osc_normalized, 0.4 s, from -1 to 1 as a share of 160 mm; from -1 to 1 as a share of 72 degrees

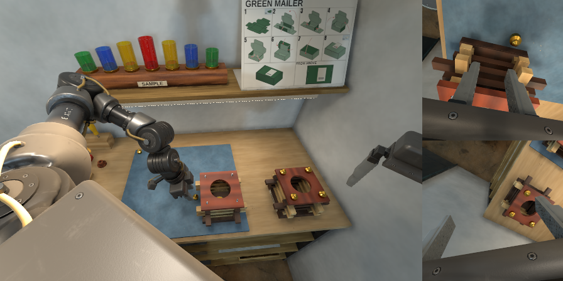R 404 -155 468, 0 0 -100, 19 98 0, 110. L 346 279 149, 16 -24 -96, 81 59 -1, 35. Base. Head 32 46. Camera 119 45 760, 59 37 -72, 53 -85 0

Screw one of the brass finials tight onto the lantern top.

[0.000, 0.000, 0.000, 0.000, 0.000, 0.000, -1.00, 0.127, 0.132, -0.380, -0.132, -0.099, 0.006, 0.36, 0.000, 0.000, 0.000, 0.000, 0.000]
